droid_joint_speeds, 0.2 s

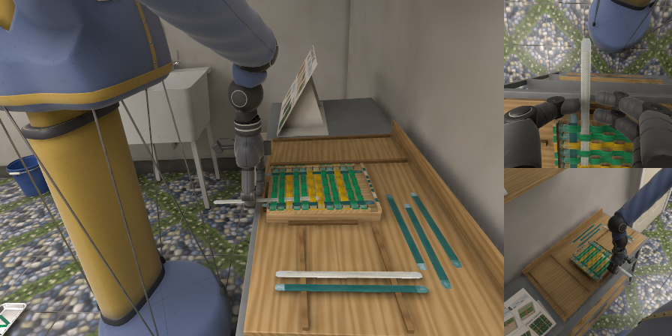R joints 89 33 -119 126 -66 -17 76, 517 -132 44, -2 -1 -100, -23 97 0, 20, tips 0 -23 158, 15 20 160, -15 20 160. Torso joints 823. Base. Camera 797 -789 499, -34 82 -46, 94 34 -9

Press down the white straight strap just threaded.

[-0.06, 0.07, -0.04, 0.26, -0.04, -0.18, 0.17, 0.87, 0.000, 0.000, 0.000, 0.000, 0.000, 0.000, 0.000, 0.000, 0.000, 0.000, 0.000, 0.000, 0.00]
